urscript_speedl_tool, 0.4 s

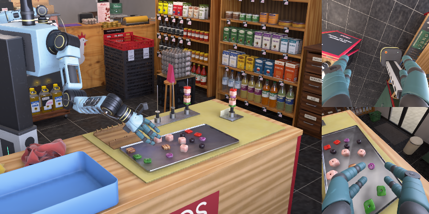R -26 633 1389, 76 65 6, 7 1 -100, 40, tips 19 -28 131, 19 28 131, -19 28 131, -19 -27 131. L -730 447 2356, 0 100 0, 84 0 -55, 112, tips 19 66 131, 19 -66 131, -19 -66 131, -19 66 131. Base. Camera 751, 0 34 94, 100 0 0

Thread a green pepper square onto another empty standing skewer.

speedl(in_tool([0.000, -0.001, -0.002, 0.00, 0.00, 0.00]), a=5) # right
rq_move(165) # right
set_thumb([0.000, 0.000, 0.000]) # right
set_index([0.000, 0.000, 0.000]) # right
set_middle([0.000, 0.000, 0.000]) # right
set_ring([0.000, 0.000, 0.000]) # right
speedl(in_tool([0.000, -0.002, 0.001, 0.00, 0.01, 0.00]), a=5) # left
rq_move(0) # left
set_thumb([0.000, 0.000, 0.000]) # left
set_index([0.000, 0.000, 0.000]) # left
set_middle([0.000, 0.000, 0.000]) # left
set_ring([0.000, 0.000, 0.000]) # left
set_base([-0.078, 0.035, 0.000])
